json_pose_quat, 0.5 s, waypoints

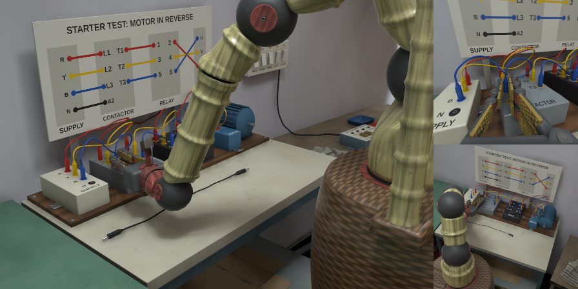R 708 183 92, 98 -20 -6, -21 -98 -1, 11. Base. Camera -239 847 561, 63 -69 -35, -74 -67 -1
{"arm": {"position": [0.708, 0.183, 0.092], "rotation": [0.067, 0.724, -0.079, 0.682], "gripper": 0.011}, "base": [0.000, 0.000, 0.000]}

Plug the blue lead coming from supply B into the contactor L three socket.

{"arm": {"position": [0.708, 0.183, 0.091], "rotation": [0.068, 0.729, -0.077, 0.676], "gripper": 0.026}, "base": [0.000, 0.000, -0.001]}
